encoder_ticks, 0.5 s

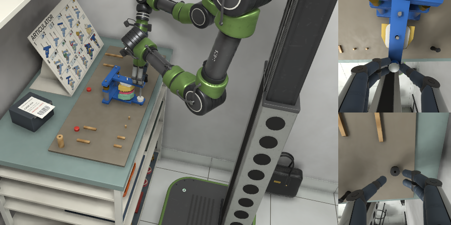R joints 31 15 70 35 -106 61, 481 -395 927, 0 0 -100, 1 -100 0, 34, tips 0 -26 146, 12 25 147, -12 25 146. L joints -36 3 97 34 -80 120, 397 -80 993, -1 2 -100, -11 -99 -2, 19, tips 0 19 144, 12 -17 146, -12 -17 146. Torso joints 831. Base. Camera 102 1089 1947, 10 -72 -68, -97 -21 8
2406,2214,2848,2442,845,2743,34,0,-26,146,12,25,147,-12,25,146,1641,2079,3148,2436,1140,3409,19,0,19,144,12,-17,146,-12,-17,146,831,0,0,2048

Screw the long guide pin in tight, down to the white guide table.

2406,2215,2846,2441,845,2743,34,0,-26,146,12,25,147,-12,24,146,1582,2024,3207,2179,1352,3898,1,0,10,142,12,-10,144,-12,-10,144,831,0,0,2048
